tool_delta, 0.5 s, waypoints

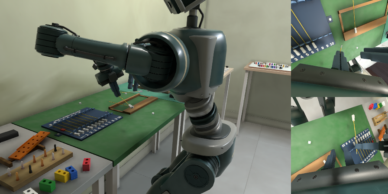R -49 309 1112, -10 84 -53, -65 -46 -61, 26. L -115 323 1052, 33 92 19, 80 -38 46, 1. Base. Camera 446, 1 30 95, 100 -4 0

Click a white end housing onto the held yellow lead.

R525403543518531554514 L501481544541488555499 B500500500
